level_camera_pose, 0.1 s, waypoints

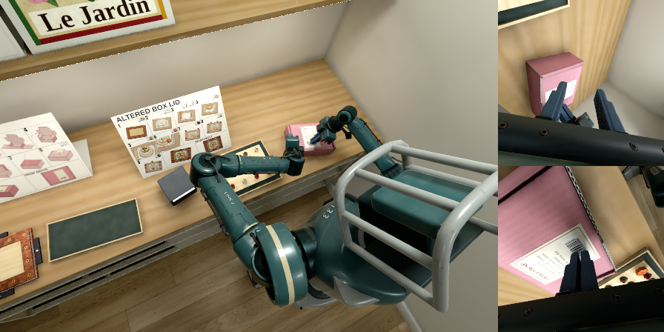R 390 973 562, -35 94 -6, -10 -10 -99, 3. L 251 875 495, 14 62 77, -9 -77 64, 42. Base. Camera 1063, 9 91 40, 100 -9 0
R598743391465594494490490401003 L563719374514562577491423564042 B500500500

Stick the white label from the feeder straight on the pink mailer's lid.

R602732392465594495491491401016 L563719374514562577490423563042
